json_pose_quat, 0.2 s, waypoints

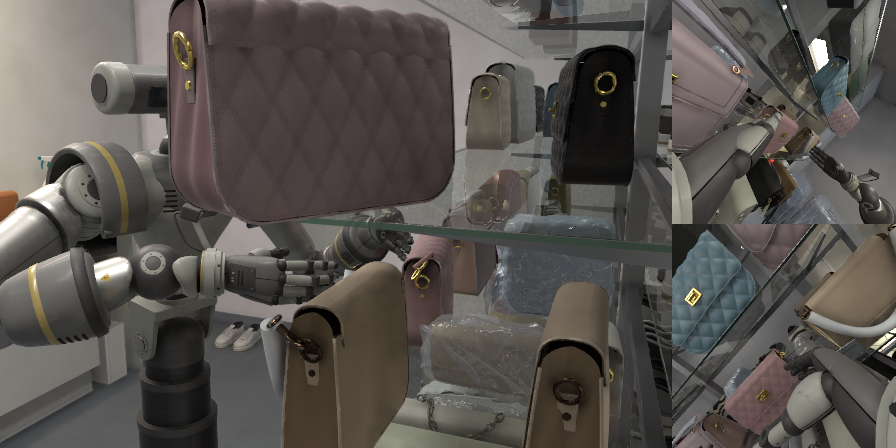R 476 -92 123, 11 99 -3, 99 -12 -6, 81, tips 13 -11 103, 18 88 104, 3 90 105, -11 90 102, -24 88 86. L 379 181 102, -9 -100 -3, -99 9 -8, 25, tips 47 -87 63, 23 -120 81, 4 -129 86, -15 -122 82, -34 -104 71. Camera 1034 -716 339, -62 76 -19, 78 63 0
{"right": {"position": [0.476, -0.092, 0.123], "rotation": [0.481, -0.550, -0.459, -0.506], "gripper": 0.081, "thumb": [0.013, -0.011, 0.103], "index": [0.018, 0.088, 0.104], "middle": [0.003, 0.090, 0.105], "ring": [-0.011, 0.090, 0.102], "little": [-0.024, 0.088, 0.086]}, "left": {"position": [0.379, 0.181, 0.102], "rotation": [0.494, 0.462, -0.549, 0.490], "gripper": 0.025, "thumb": [0.047, -0.087, 0.063], "index": [0.023, -0.120, 0.081], "middle": [0.004, -0.129, 0.086], "ring": [-0.015, -0.122, 0.082], "little": [-0.034, -0.104, 0.071]}}

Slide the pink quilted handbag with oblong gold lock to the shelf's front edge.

{"right": {"position": [0.474, -0.093, 0.123], "rotation": [0.485, -0.546, -0.463, -0.501], "gripper": 0.080, "thumb": [0.013, -0.010, 0.103], "index": [0.018, 0.088, 0.105], "ring": [-0.011, 0.089, 0.102]}, "left": {"position": [0.377, 0.182, 0.102], "rotation": [0.497, 0.458, -0.552, 0.488], "thumb": [0.047, -0.087, 0.062], "index": [0.022, -0.120, 0.081], "ring": [-0.015, -0.121, 0.082]}}
